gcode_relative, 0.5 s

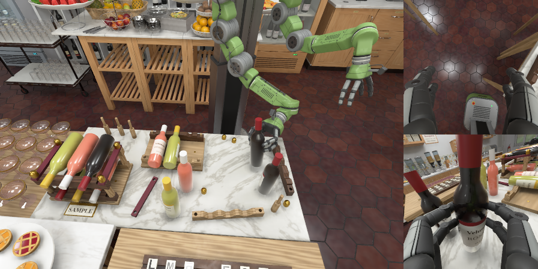R 539 -224 148, 41 -88 -24, -91 -37 -20, 49, tips 19 -32 146, 18 33 146, -18 33 146, -18 -32 146. L 550 244 267, 40 4 -92, 13 -99 1, 126, tips 18 74 147, 18 -74 147, -18 -74 147, -18 74 147. Base. Camera 976 -662 809, -64 26 -73, 37 93 0

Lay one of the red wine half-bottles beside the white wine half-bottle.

T1 G91 G1 X-32.6 Y-51.5 Z-2.4 A8.1 B-14.3 C-13.1 S34.4
T2 G91 G1 X0.3 Y-0.4 Z-0.1
